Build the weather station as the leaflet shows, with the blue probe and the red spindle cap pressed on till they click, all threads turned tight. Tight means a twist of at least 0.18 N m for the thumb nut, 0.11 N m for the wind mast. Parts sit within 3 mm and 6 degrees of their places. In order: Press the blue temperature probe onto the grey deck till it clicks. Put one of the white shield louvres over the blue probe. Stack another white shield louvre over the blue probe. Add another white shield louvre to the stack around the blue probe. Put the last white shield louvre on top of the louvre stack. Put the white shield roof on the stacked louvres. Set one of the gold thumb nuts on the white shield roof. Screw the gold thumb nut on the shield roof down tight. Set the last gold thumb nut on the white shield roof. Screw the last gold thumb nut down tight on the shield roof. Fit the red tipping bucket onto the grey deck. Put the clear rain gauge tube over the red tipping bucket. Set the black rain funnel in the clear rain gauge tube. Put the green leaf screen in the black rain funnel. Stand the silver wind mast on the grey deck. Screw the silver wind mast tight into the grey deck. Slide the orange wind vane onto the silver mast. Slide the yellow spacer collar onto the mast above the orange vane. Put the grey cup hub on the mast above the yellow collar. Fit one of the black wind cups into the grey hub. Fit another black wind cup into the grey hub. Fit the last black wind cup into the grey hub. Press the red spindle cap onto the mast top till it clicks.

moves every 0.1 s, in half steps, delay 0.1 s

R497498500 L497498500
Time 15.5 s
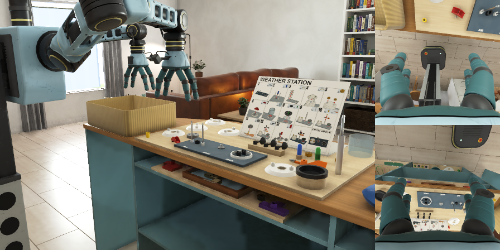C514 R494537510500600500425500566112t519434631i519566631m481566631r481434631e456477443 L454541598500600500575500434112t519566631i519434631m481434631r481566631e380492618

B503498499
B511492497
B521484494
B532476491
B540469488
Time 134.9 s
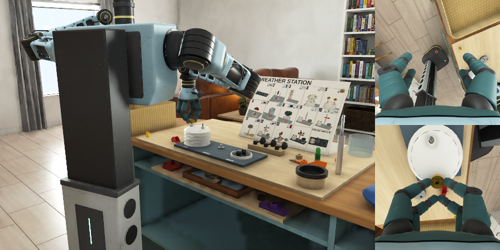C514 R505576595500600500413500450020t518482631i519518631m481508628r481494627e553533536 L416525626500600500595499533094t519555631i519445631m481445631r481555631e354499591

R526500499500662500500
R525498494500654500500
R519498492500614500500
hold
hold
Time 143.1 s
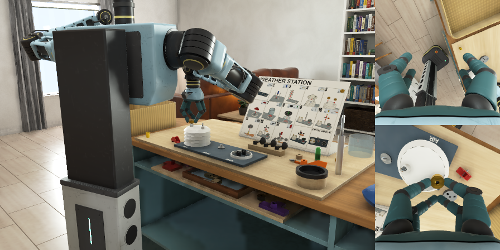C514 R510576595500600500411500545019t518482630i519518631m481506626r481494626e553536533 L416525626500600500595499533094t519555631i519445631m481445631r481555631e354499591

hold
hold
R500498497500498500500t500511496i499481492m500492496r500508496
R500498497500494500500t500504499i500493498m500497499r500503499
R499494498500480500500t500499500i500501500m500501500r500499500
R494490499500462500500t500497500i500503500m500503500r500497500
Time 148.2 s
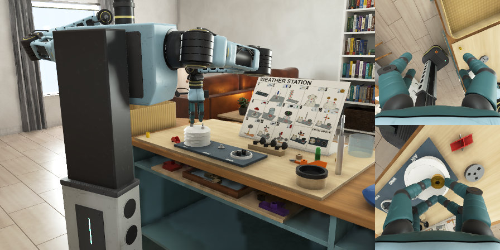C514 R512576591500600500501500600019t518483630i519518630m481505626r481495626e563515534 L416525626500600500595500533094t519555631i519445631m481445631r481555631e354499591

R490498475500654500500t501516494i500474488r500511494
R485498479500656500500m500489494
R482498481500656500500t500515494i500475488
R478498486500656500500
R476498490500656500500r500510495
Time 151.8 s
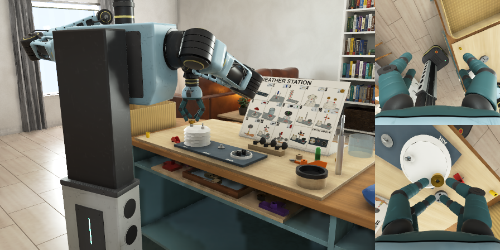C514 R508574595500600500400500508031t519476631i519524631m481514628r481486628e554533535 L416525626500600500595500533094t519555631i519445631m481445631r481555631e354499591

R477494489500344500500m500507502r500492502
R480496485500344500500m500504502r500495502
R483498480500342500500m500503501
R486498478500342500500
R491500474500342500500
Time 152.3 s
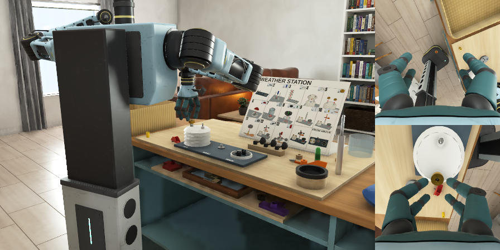C514 R504573593500600500443500418032t519476631i519524631m481523631r481476631e555527537 L416525626500600500595500533094t519555631i519445631m481445631r481555631e354499591

R497498472500344500500
R502500472498344501500
R507498473498344501500
R511498475498342501500
R516498478500342500500
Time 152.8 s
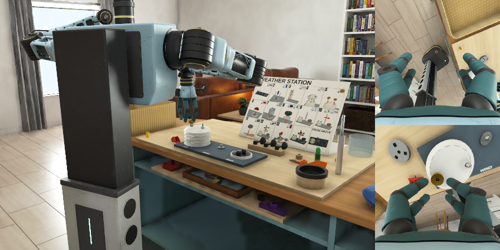C514 R504573589500600500544500410032t519476631i519524631m481524631r481476631e558523536 L416525626500600500595499533094t519555631i519445631m481445631r481555631e354499591

R519498482500342500500
R522500486500344500500
R526498491500344500500
R526500496500342500500
R526498501500342500500
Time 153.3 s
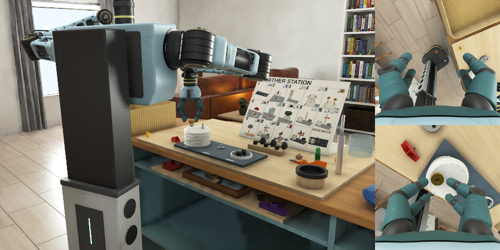C514 R507573586500600500599500484032t519476631i519524631m481524631r481476631e562519533 L416525626500600500595499533094t519555631i519445631m481445631r481555631e354499591

R523500505498342501500
R520498510498342501500
R518498514500342500500
R514500520501342502500
R510502520501344502500
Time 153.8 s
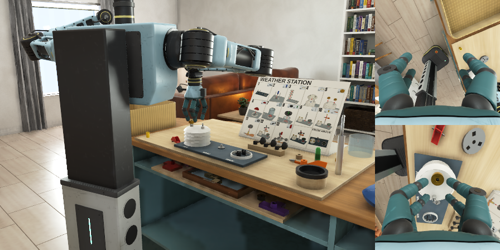C514 R511573588500600500561500579032t519476631i519524631m481524631r481476631e564515532 L416525626500600500595499533094t519555631i519445631m481445631r481555631e354499590

R504512522500344500500
R500520520500350500500
R499520516500390500500
R500512507500436500500
hold
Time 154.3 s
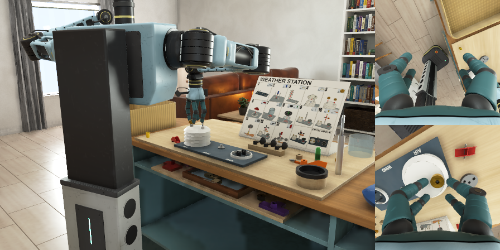C514 R512576593500600499462501592032t519476631i519524631m481524631r481476631e562514535 L416525626500600500595500533094t519555631i519445631m481445631r481555631e354499590

hold
R500500497
hold
Rt500504500i500496500m500495500r500505500
hold
Rt500504500i500496500r500505500
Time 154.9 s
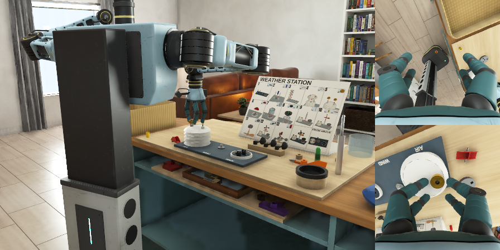C514 R512576593500600499455501590031t519477631i519524631m481523631r481477631e562514535 L416525626500600500595499533094t519555631i519445631m481445631r481555631e354499590

Rt500504500i500496500m500495500r500505500
R502500496501502502500i500496500
R502500496501504502500t500504499i500492498m500493498r500508498
R502500496500508500500t500515494i500475489m500477489r500524489
R503500493500524500500t500525487i500462477m500466478r500535477
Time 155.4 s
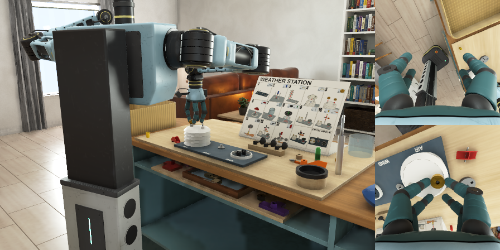C514 R512576593500600500456500590022t519481631i519520631m481516631r481484631e562514535 L416525626500600500595499533094t519555631i519445631m481445631r481555631e354499590

R503498490500546500500t500522489i500465480m500474484r500526483
R503498483502582499500t500521491i500467483m500480489r500520488
R502498479502616499500t500519492i500469484m500482490r500517490
R499498474500638500500t500519493i500470485m500483491r500516491
R496498474500650500500t500518493i500472486m500485492r500515491
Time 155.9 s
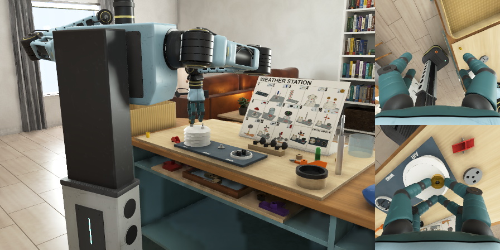C514 R512576591500600500492500600019t519483630i519518631m481505627r481495627e563515534 L416525626500600500595500533094t519555631i519445631m481445631r481555631e354499591

R490498475500654500500t500517494i500473488m500486493r500514493
R485498476500656500500t500516494i500475489m500488494r500513493
R482498481500656500500t500515494i500476489m500489494r500511494
R480498485500656500500t500514495i500478490m500491495r500510495
R476500490500656500500t500513495i500479491m500492496r500509495
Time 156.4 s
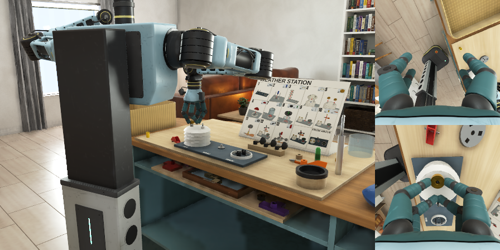C514 R510576587500600500581500559019t519483630i519518631m481506627r481495627e564518532 L416525626500600500595499533094t519555631i519445631m481445631r481555631e354499590

R477498495500656500500t500512496i500480492m500493497r500508496
R476500500501656502500
R477498506501658502500t500511496i500481492m500493497r500507497
R480500510500658500500i500481493m500494497
R483500514500658500500i500482493r500506497
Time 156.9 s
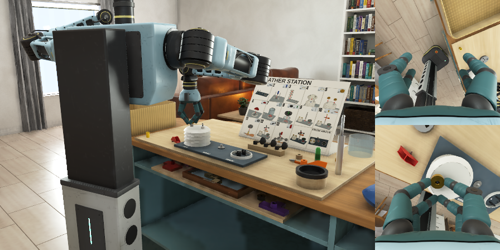C514 R506576586500600500591500459020t519482630i519518631m481506627r481494627e561522533 L416525626500600500595500533094t519555631i519445631m481445631r481555631e354499591

R487500517500656500500
R492500520502656499500
R496498522502656499500
R502498520500656500500
R507498520500656500500
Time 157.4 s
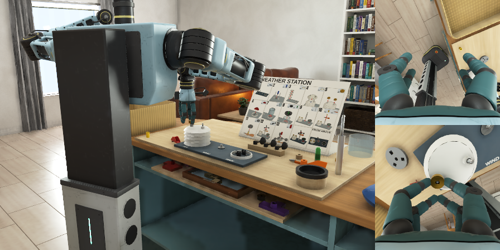C514 R503577590500600500509500400020t519482630i519518631m481506627r481494627e557526536 L416525626500600500595499533094t519555631i519445631m481445631r481555631e354499591

R511500519500656500500e481528501
R516500516500656500500e483530500
R519500513500656500500
R523498508500656500500t500510497m500495498
R525498504500656500500
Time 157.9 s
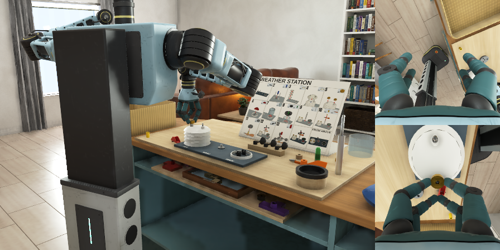C514 R505577595500600500418500443020t519482630i519518631m481506627r481494627e554532536 L416525626500600500595500533094t519555631i519445631m481445631r481555631e354499591

R525500497499656498500
R524500493499648498500
R519500492499610498500i500483494r500505498
R511498495502564499500
Rm500495498
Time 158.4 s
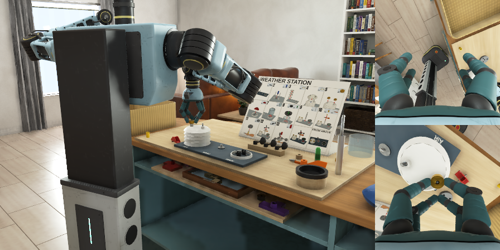C514 R509577595500600499408500538020t518482631i519518631m481507628r481494627e553536534 L416525626500600500595499533094t519555631i519445631m481445631r481555631e354499591

R502498496i500484494m500496498r500505498
Rt500509497r500504498
hold
Rt500507498i500488496m500497499r500503499
R500500497500498500500t500502500i500496499m500499500r500501500
R500498497500494500500t500499500i500501500m500501500r500499500
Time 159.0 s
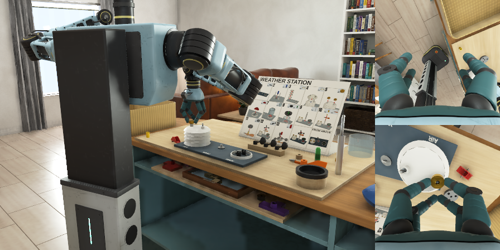C514 R510577595500600500413500549020t518482631i519519631m481507628r481494628e553537533 L416525626500600500595500533094t519555631i519445631m481445631r481555631e354499591

R499496498500480500500t500497500i500503500m500503500r500497500
R494492499500462500500t500495500i500505500m500505500r500495500
R488484501500424500500t500493500i500506500m500512502r500487502
R481478501500388500500t500497500i500503499m500513502r500487502e510456520
R479480498500362500500i500501500m500511502r500489502e511450522
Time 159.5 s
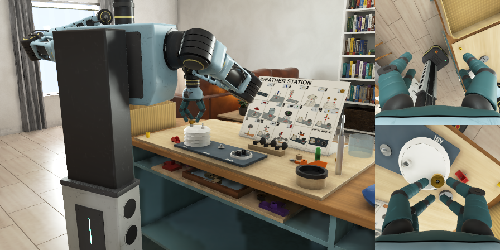C514 R509575595500600500403500525033t518475631i519525631m481515629r481485629e553536534 L416525626500600500595500533094t519555631i519445631m481445631r481555631e354499591

R478488494500350500500r500493501
R479494488498346501500m500504501r500496501
R480498485498344501500
R483498480498344501500
R486498478501344502500
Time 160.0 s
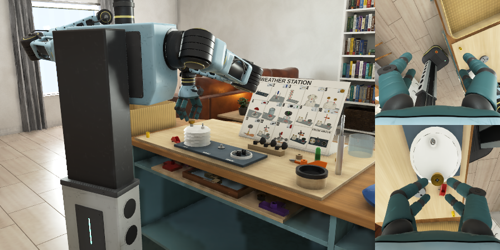C514 R505573594500600500427500432033t518475631i519525631m481524631r481476631e555528537 L416525626500600500595500533094t519555631i519445631m481445631r481555631e354499591

R491498474501344502500
R497498472501344502500
R502500472500344500500
R507500473500342500500
R511500475500342500500
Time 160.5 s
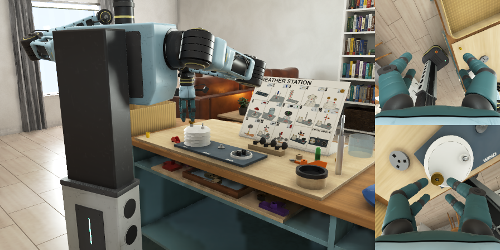C514 R503573590500600500524500403033t518475631i519525631m481524631r481476631e558524536 L416525626500600500595499533094t519555631i519445631m481445631r481555631e354499591

R516498478500342500500
R519498482500344500500
R522498486500344500500
R525498490500344500500
R525500494500342500500
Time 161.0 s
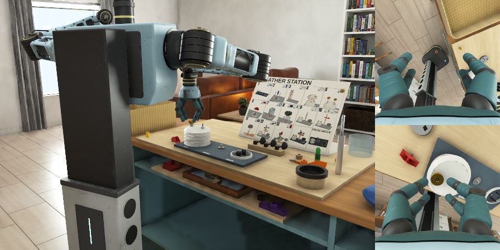C514 R506573586500600500596500473033t518476631i519525631m481524631r481476631e562519534 L416525626500600500595499533094t519555631i519445631m481445631r481555631e354499591

R526498501500342500500
R525500507500344500500
R521498512500344500500
R518500514500344500500
R514500517500342500500
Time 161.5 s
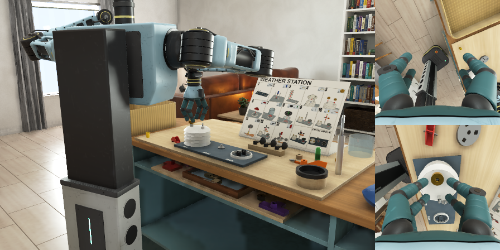C514 R511573588500600500570500571033t518476631i519525631m481524631r481476631e564516532 L416525626500600500595499533094t519555631i519445631m481445631r481555631e354499591

R510502520500342500500
R504512522500342500500
R501520522500350500500
R499520516500390500500
hold
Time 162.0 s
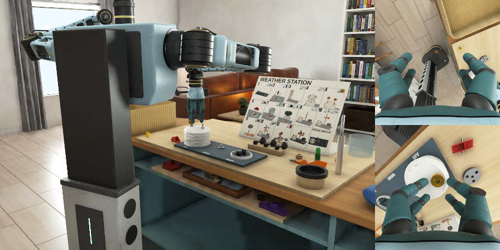C514 R512575592500600500474500597033t518476631i519525631m481524631r481476631e563514534 L416525626500600500595500533094t519555631i519445631m481445631r481555631e354499590

hold
hold
hold
hold
Rt500505500i500495500m500496500r500505500
hold
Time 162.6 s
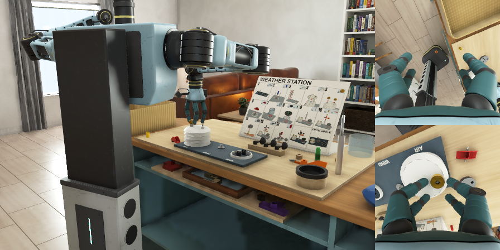C514 R512576593500600500457500590033t518476631i519525631m481524631r481476631e562514535 L416525626500600500595499533094t519555631i519445631m481445631r481555631e354499591

Rt500505500i500494500m500496500r500505500
Rt500505500i500494500m500496500r500505500
Rt500499500i500497500m500496500r500505500
Rt500499500i500500499m500496500r500505500
Ri500500499m500496500r500505500
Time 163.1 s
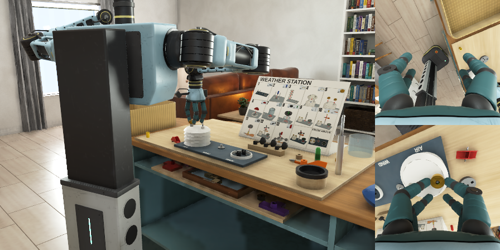C514 R512576593500600500457500590023t518480631i519520632m481518631r481483631e562514535 L416525626500600500595499533094t519555631i519445631m481445631r481555631e354499591

R502500496500502500500m500496500r500505500
Rm500496500r500505500
R502500496500504500500m500496500r500505500
Rm500496500r500505500
R502500496501508502500m500496500r500505500
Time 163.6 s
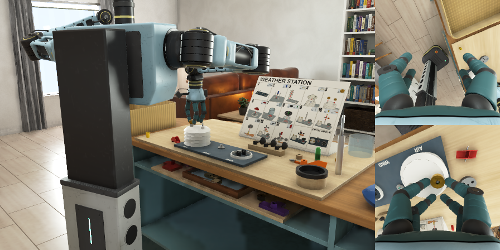C514 R512577593500600500458500591025t518479631i519521631m481513631r481490631e562514535 L416525626500600500595499533094t519555631i519445631m481445631r481555631e354499591

R503498493501524502500m500496500r500504500
R502498489502546499500m500496500
R503498483500580500500m500496500
R500500480500610500500m500495500
R500500476500632500500t500512496i500482494m500484492r500517491
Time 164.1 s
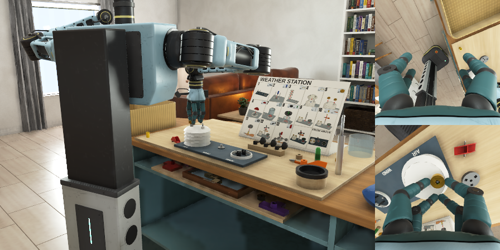C514 R512576592500600500478500597025t518479631i519520631m481508631r481494631e563514534 L416525626500600500595500533094t519555631i519445631m481445631r481555631e354499591

R496500474500642500500t500524489i500466482m500469478r500533477
R491498474500646500500t500531482i500457470m500460464r500542462
R486498478500648500500t500529484i500457470m500461466r500541463
R482498481500650500500
R480498485500650500500
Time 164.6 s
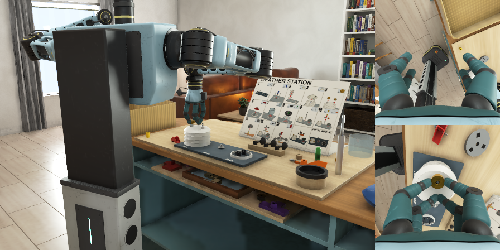C514 R511577588500600500565500576018t518483630i519518630m481505630r481496631e564517532 L416525626500600500595499533094t519555631i519445631m481445631r481555631e354499590

R479498491500650500500
R478498494500648500500
R477498499500648500500
R478498504500650500500
R480498507500650500500
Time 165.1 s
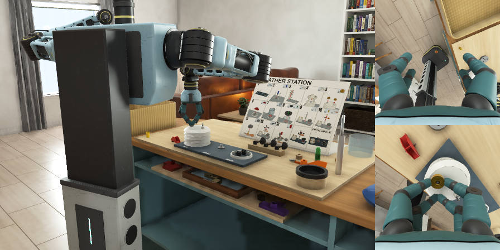C514 R507577586500600500599499486018t518483630i519518630m481505630r481496631e562521533 L416525626500600500595499533094t519555631i519445631m481445631r481555631e354499591

R484498512503650500500
R486498515503648500500
R490498517502646499500
R494498516500630500500
R498498514500610500500
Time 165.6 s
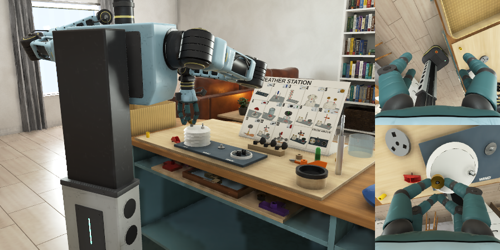C514 R504577588500600500550500414018t518483630i519518630m481505630r481496631e558525535 L416525626500600500595500533094t519555631i519445631m481445631r481555631e354499591

R501498512500594500500
R503498510502586499500
R504498509502584499500
R504498509502584499500
R506498508502584499500
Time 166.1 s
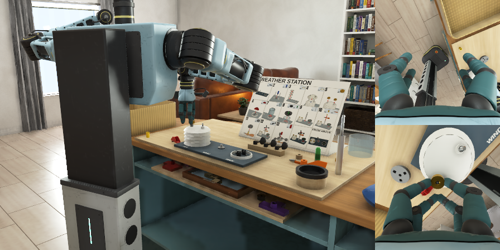C514 R503577592500600499475499403018t518483630i519518630m481505630r481496631e556528536 L416525626500600500595500533094t519555631i519445631m481445631r481555631e354499591

R507498507500582500500
R507498507500582500500
R509496506500582500500
R511496505502584499500
R512496503502584499500
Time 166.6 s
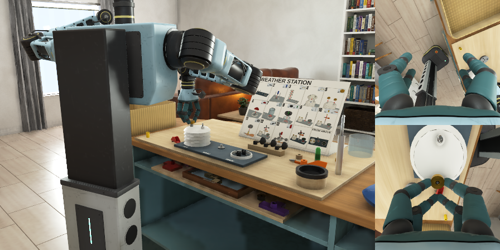C514 R504577594500600499428499431018t518483630i519518630m481505630r481496631e554530536 L416525626500600500595500533094t519555631i519445631m481445631r481555631e354499591

R512496503502584499500
R513498501500580500500
R510498500500566500500
R500498497500496500500t501528485i499457469
hold
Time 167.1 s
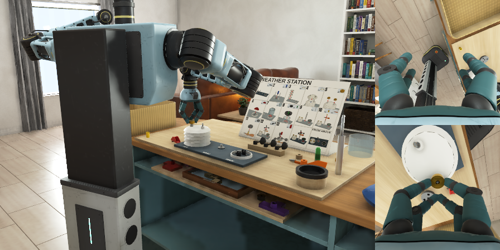C514 R507577596500600500402500478018t518483630i519518630m481505630r481496631e554532536 L416525627500600500595499533094t519555631i519445631m481445631r481555631e354499590

R496498491
hold
R501498492500494500500
R502498496500500500500
hold
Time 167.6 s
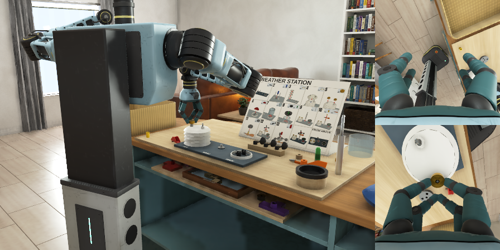C514 R506577596500600500405500468018t519483630i519517630m481505630r481496631e554532536 L416525627500600500595500533094t519555631i519445631m481445631r481555631e354499590

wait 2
R500498497500500500500
hold
Rm500462466r500540463
Rm500463466r500539463
Rt500527486m500464466r500538463
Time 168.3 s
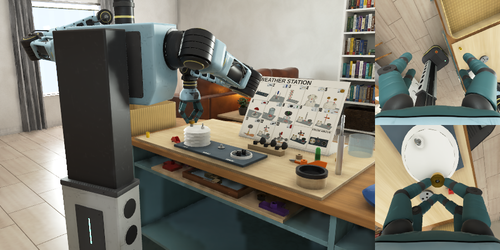C514 R506577596499600500405499470018t519483630i519517630m481505630r481496631e554532536 L416525626500600500595500533094t519555631i519445631m481445631r481555631e354499591

R500498497500500500500m500465466
Rr500536464
Rm500465467r500535465
Rm500466468r500534466
Rt500519492i500469483m500478482r500523481
R501498492500496500500t500505498i500492497m500499497r500501497
R501498492500492500500t500498500i500502500m500508501r500492501
Rt500497500i500503500m500510502r500489502
R501498492500494500500t500494500i500506500m500515502r500485502
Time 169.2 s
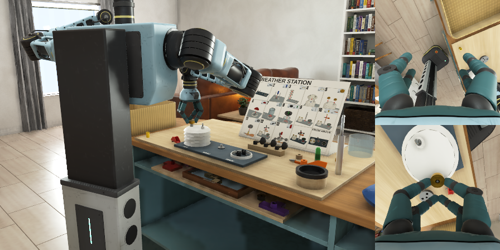C514 R506577596499600500405499469021t519482630i519519630m481509627r481494628e554532536 L416525626500600500595499533094t519555631i519445631m481445631r481555631e354499590

R501498494500494500500t500491501i500508500m500516502r500481502
R499500496502490499500t500494501i500506501m500512502
R498500497502478499500t500500501i500501500m500506501
R494500495500460500500i500498500m500502501r500497501
R491498491500438500500
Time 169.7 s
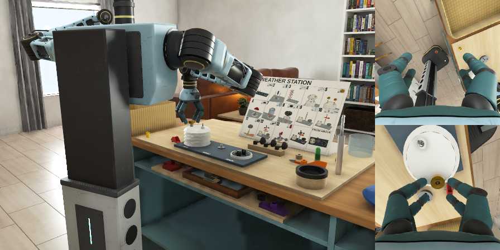C514 R506577595500600500407500462037t519474631i519526631m481527630r481474631e554531536 L416525626500600500595500533094t519555631i519445631m481445631r481555631e354499591

R491498491499428498500m500499500r500501500
R494498492500444500500m500499500
R497498495500468500500
R499498496m500499500r500501500
Rm500499500r500501500
